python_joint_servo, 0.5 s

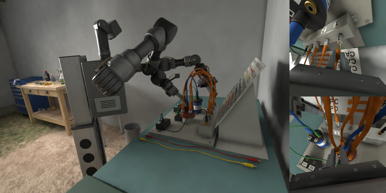R joints 126 -19 -122 124 -75 -17 60, 486 -33 951, 70 -13 -71, -18 -98 0, 14. L joints 89 4 -80 37 -66 27 43, 699 -21 952, 5 -70 -71, 100 8 0, 14. Torso joints 663. Base. Camera 125 -897 1237, 13 96 -26, 98 -16 -9
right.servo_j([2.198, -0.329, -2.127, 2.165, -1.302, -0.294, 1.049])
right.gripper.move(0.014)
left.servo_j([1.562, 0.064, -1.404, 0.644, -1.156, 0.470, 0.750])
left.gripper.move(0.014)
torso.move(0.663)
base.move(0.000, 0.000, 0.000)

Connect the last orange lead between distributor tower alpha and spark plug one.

right.servo_j([2.162, -0.341, -2.141, 2.154, -1.317, -0.318, 1.062])
right.gripper.move(0.000)
left.servo_j([1.542, 0.062, -1.410, 0.636, -1.140, 0.468, 0.740])
left.gripper.move(0.000)
torso.move(0.662)
